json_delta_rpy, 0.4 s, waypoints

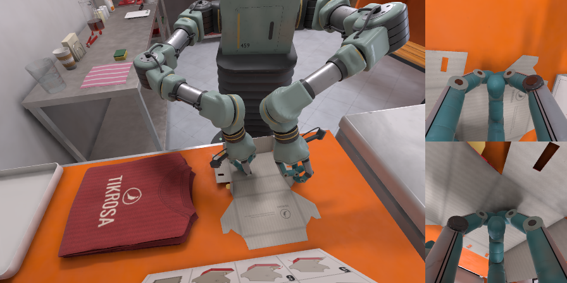R 562 -20 15, 7 27 -96, -96 -23 -13, 6, tips 0 -6 142, 6 4 145, 17 -9 108. L 602 121 37, 25 32 -91, 56 72 41, 5, tips 0 4 141, 6 -7 145, 17 10 108. Base. Camera 943 -43 571, -66 -14 -74, -12 99 -8

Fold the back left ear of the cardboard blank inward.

{"right": {"position": {"x": -2.9, "y": 0.1, "z": -8.5}, "rotation": {"roll": -0.2, "pitch": 0.7, "yaw": 0.0}, "grip": 0.10, "thumb": {"thumb_x": 0.0, "thumb_y": 1.3, "thumb_z": 0.1}, "index": {"index_x": 11.2, "index_y": 9.8, "index_z": 6.2}, "middle": {"middle_x": 0.2, "middle_y": 0.1, "middle_z": 0.0}}, "left": {"position": {"x": -2.4, "y": 6.7, "z": -22.4}, "rotation": {"roll": -0.1, "pitch": 0.0, "yaw": 0.5}, "thumb": {"thumb_x": 0.0, "thumb_y": 0.9, "thumb_z": 0.2}, "index": {"index_x": 2.0, "index_y": 2.0, "index_z": 1.0}, "middle": {"middle_x": 0.4, "middle_y": 0.0, "middle_z": -0.1}}, "base": {"forward": -0.1, "left": 0.1, "turn_left": 0.0}}
